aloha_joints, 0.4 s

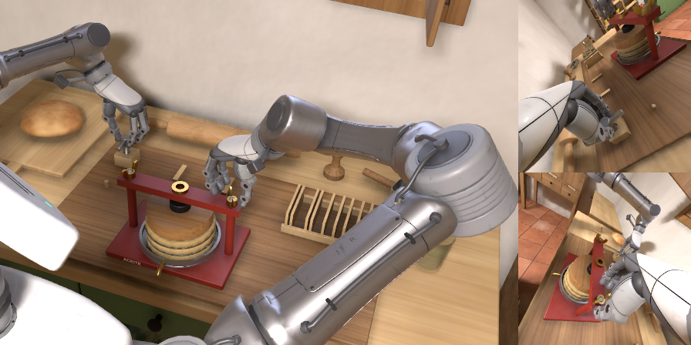R joints 118 65 -122 105 -33 31 135, 567 -94 184, 0 1 -100, 34 94 1, 43, tips 14 21 134, 25 81 135, 6 81 135, -11 81 131. L joints 84 48 -76 55 129 -74 -69, 765 236 82, 0 0 -100, -3 100 0, 16, tips 16 -33 134, 25 -64 136, 7 -66 136, -12 -61 132. Torso joints 654. Base. Camera -257 -379 929, 75 21 -62, 33 -94 7
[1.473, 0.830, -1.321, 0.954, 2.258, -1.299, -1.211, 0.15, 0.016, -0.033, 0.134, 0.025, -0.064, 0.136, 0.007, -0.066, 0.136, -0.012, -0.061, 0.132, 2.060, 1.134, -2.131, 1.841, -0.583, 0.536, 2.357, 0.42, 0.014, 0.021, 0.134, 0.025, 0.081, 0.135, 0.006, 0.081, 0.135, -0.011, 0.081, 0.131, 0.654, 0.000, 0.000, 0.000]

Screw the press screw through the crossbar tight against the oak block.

[1.478, 0.836, -1.319, 0.961, 2.258, -1.303, -1.205, 0.00, 0.017, -0.056, 0.127, 0.023, -0.050, 0.131, 0.006, -0.058, 0.133, -0.012, -0.057, 0.130, 2.068, 1.137, -2.130, 1.838, -0.580, 0.547, 2.359, 0.41, 0.014, 0.021, 0.134, 0.025, 0.081, 0.135, 0.006, 0.080, 0.135, -0.011, 0.081, 0.131, 0.654, 0.000, 0.000, 0.000]
